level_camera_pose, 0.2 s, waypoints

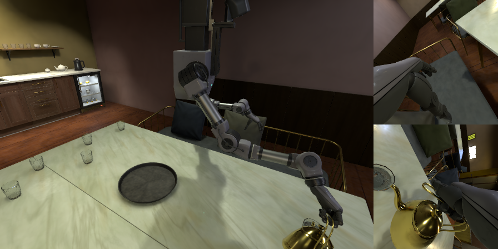R 475 593 456, -40 82 -41, 81 11 -58, 0, tips 63 96 79, 21 39 68, 5 44 77, -11 39 65, -30 52 79. L 533 643 1342, 0 100 0, -95 0 32, 96, tips 15 12 123, 26 -105 124, 5 -106 125, -16 -106 122, -40 -102 103. Base. Camera 792, 0 41 91, 100 -1 0
R619648364460582459581511442000t500500500i500500500m500500500r500500500l500500500 L633661586500600500405500532096t500500500i500500500m500500500r500500500l500500500 B500500500

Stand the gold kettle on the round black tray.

R618648363462585463581511442000t501499501i500501499m500500497r500501498l500499498 L633661585
